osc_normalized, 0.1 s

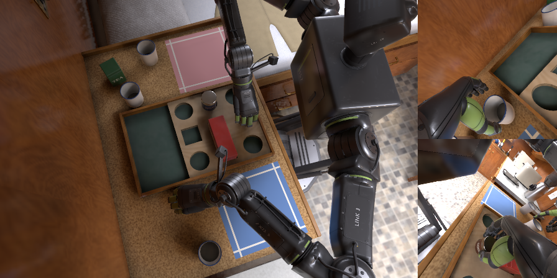R 260 14 62, -1 -2 -100, -17 99 -2, 31, tips 15 24 124, 21 68 125, 4 72 126, -13 64 122, -28 65 109. L 467 283 102, 1 -1 -100, -100 2 -1, 80, tips 15 1 125, 21 -94 126, 4 -94 125, -12 -95 122, -27 -95 107. Base. Camera 428 395 969, -3 -32 -95, -100 9 0

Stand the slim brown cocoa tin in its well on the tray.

[0.000, 0.000, 0.000, 0.000, 0.000, 0.000, 0.66, 0.000, 0.000, 0.000, 0.000, 0.000, 0.000, 0.000, 0.000, 0.000, 0.000, 0.000, 0.000, 0.000, 0.000, 0.000, -0.013, -0.005, -0.049, 0.000, 0.000, 0.000, -0.67, 0.000, 0.000, 0.000, 0.000, 0.000, 0.000, 0.000, 0.000, 0.000, 0.000, 0.000, 0.000, 0.000, 0.000, 0.000, 0.000, 0.000, 0.000]
